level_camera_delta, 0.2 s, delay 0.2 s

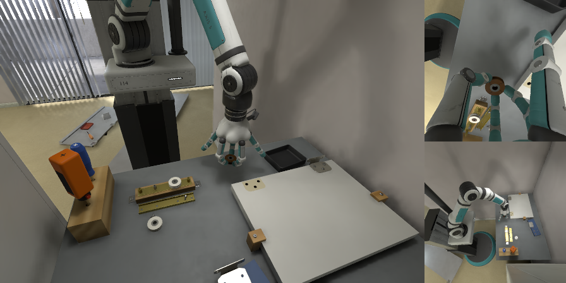R 66 417 481, -1 100 0, -18 0 -98, 32, tips 0 -24 146, 100 -32 140, 14 19 146, -14 20 146, -94 -30 144. Camera 493, 1 59 81, 100 -1 0

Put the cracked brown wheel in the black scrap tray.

R612503542499521499486t500515493i500500500m492489494r508489494l495499497
